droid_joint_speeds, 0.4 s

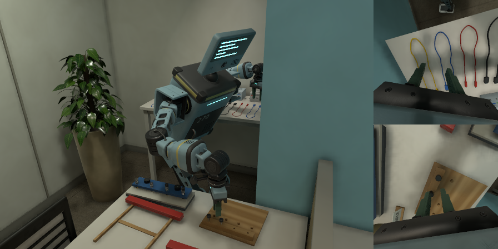R joints 109 57 -72 66 -99 93 135, 584 -506 833, 0 1 -100, -79 62 1, 25. L joints 125 145 -74 139 -79 104 -102, 115 521 931, -1 1 -100, -99 13 1, 50. Torso joints 336. Base. Camera 1137 -1181 1547, -66 64 -38, 71 70 -5

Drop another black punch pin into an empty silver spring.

[0.02, -0.17, -0.01, -0.28, -0.04, -0.03, -0.11, 0.78, 0.00, 0.00, 0.00, 0.00, 0.00, 0.00, 0.00, 0.54, 0.000, 0.000, 0.000, 0.000]
